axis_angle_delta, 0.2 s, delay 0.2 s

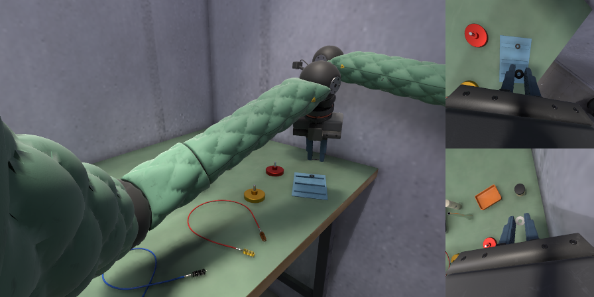R 1064 -139 152, 45 37 -81, 64 -77 0, 19. L 817 -135 96, 23 -15 -96, -50 -87 2, 19. Camera 172 167 387, 93 -8 -36, -10 -99 -4

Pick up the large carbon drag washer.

right position: -7.4 4.7 -1.9; rotation: -0.20 0.16 0.97 8.9; gripper: 1.7
left position: -3.1 8.7 3.2; rotation: -0.32 -0.38 -0.86 9.6; gripper: 1.7
